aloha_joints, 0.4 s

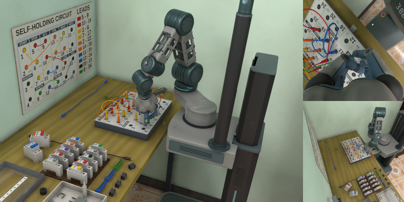R joints 47 -112 13 138 18 51 -38, 309 -5 41, 1 -43 -90, -1 90 -43, 0, tips 0 28 121, 9 0 156, 0 42 158, -10 0 156. Torso joints 587. Base. Camera -162 1314 870, 29 -83 -47, -93 -36 6
[0.825, -1.949, 0.230, 2.400, 0.308, 0.889, -0.667, 0.00, 0.000, 0.028, 0.121, 0.009, 0.000, 0.156, 0.000, 0.042, 0.158, -0.010, 0.000, 0.156, 0.587, 0.000, 0.000, 0.000]

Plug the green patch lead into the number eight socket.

[0.826, -1.945, 0.258, 2.404, 0.295, 0.855, -0.657, 0.00, 0.000, 0.028, 0.121, -0.004, 0.000, 0.149, 0.000, 0.042, 0.158, 0.004, 0.000, 0.148, 0.587, 0.000, 0.000, 0.000]
